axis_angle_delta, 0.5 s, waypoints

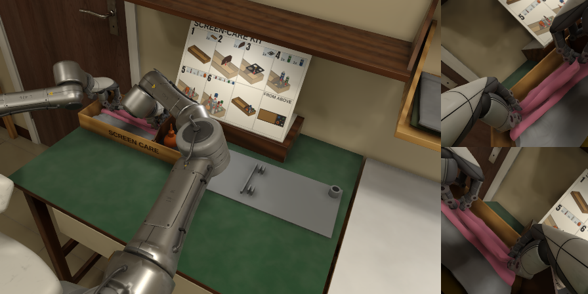R 782 96 36, 18 -1 -98, 98 12 17, 0, tips 18 45 133, 25 59 135, 7 58 135, -11 46 60. L 796 289 36, 18 0 -98, -97 20 -17, 0, tips 18 -44 133, 26 -59 135, 7 -58 134, -11 -47 60. Base. Camera -63 -428 800, 72 24 -65, 39 -92 9

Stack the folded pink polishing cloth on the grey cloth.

right position: -0.1 -0.1 -0.9; rotation: 0.02 1.00 0.04 1.9; thumb: 0.1 1.0 -0.4; index: -0.1 -0.7 -0.3; middle: 0.0 -0.4 -0.3; ring: 0.0 0.0 0.1
left position: 0.0 0.0 -0.8; rotation: -0.15 0.99 0.00 1.6; thumb: 0.1 -1.0 -0.4; index: -0.2 0.5 -0.2; middle: -0.1 0.3 -0.1; ring: 0.0 0.0 0.0
base: 0.0 0.0 0.0
